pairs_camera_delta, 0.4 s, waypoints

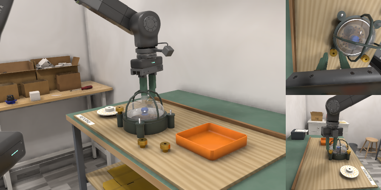R 18 -1 857, 5 97 24, -62 22 -75, 31. Camera 298, -5 -97 -24

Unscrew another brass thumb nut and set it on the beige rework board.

position x=+0 y=+1 z=-1 rotation rx=+2.7 ry=+53.0 rz=+12.9
